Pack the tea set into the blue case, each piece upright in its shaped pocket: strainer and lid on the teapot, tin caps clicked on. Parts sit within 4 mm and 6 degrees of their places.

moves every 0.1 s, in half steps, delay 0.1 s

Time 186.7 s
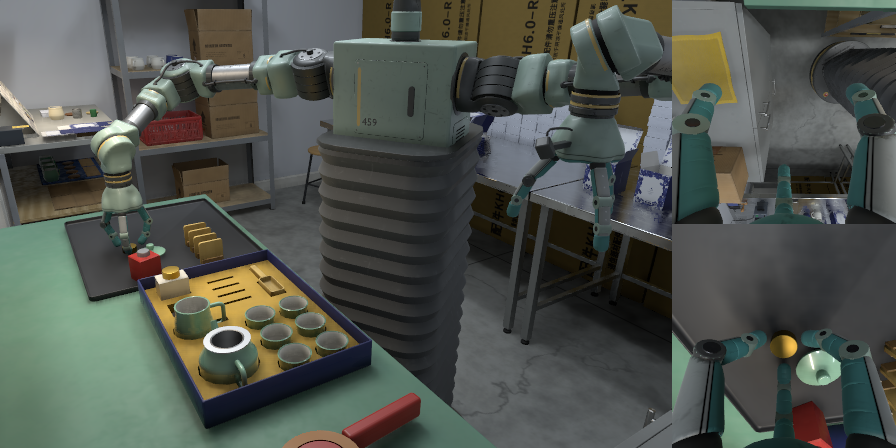C522 R372632542500600500597500476046t500469646i527516646m473516647e399542599 L584569424500600500412500547142t500582647i571459647m429459647e646520456

hold
hold
hold
Rt500504500i496497500m505497500
hold
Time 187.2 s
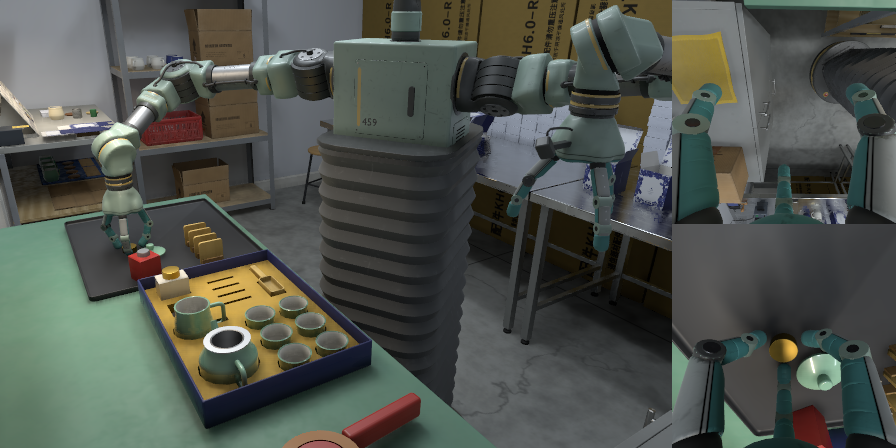C522 R372634542500600500597500476046t500469646i527516646m473516647e399542598 L584568424500600500412500547142t500582647i571459647m429459647e646520456

Rt500504500
Rt500504500i496498500m505497500
Rt500504500i496498500m505497500
Rt500504500i496498500m505497500
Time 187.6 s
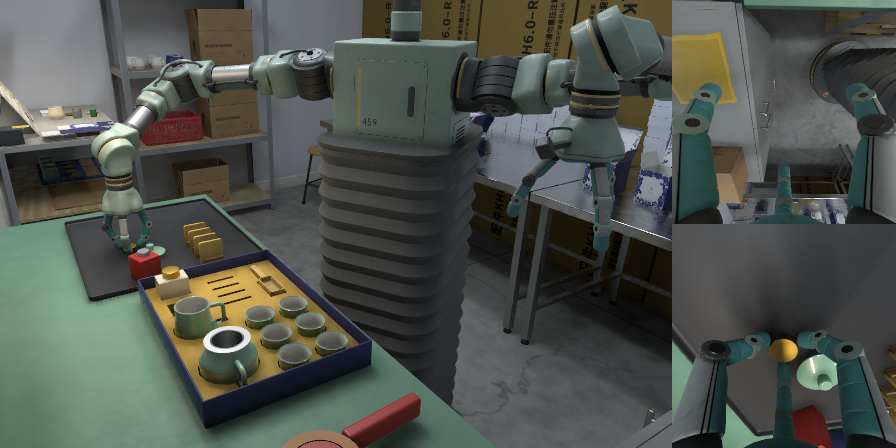C522 R372634542500600500597500476034t500474646i522513647m479512647e399542598 L584569424500600500412500547142t500582647i571459647m429459647e646520456

Rt500504500i496498500m505497500
Rt500502499i497498499m504498498
R501498502t500505498i493496497m508495496
Rt500508496i488493494m512493493
R501490502m511494494
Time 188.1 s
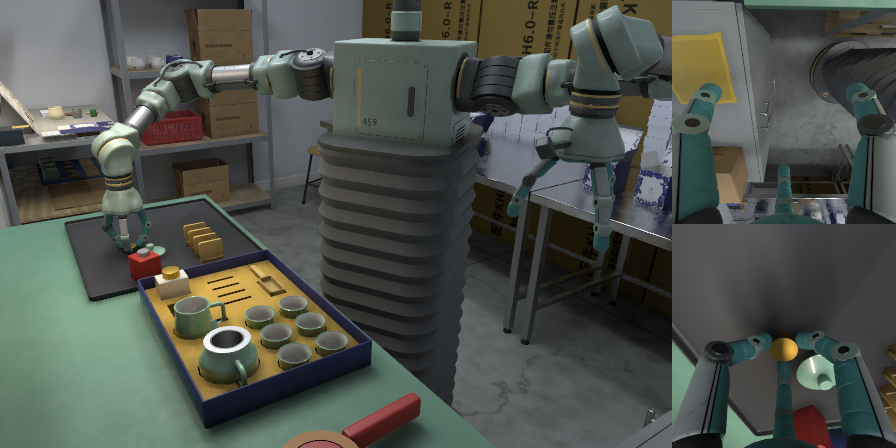C522 R372633542500600500597500476030t500476647i521511647m481511647e399542598 L584569424500600500412500547142t500582647i571459647m429459647e646520456

R501476502i489494495
R506452492m510495496
R516422479
R531408453
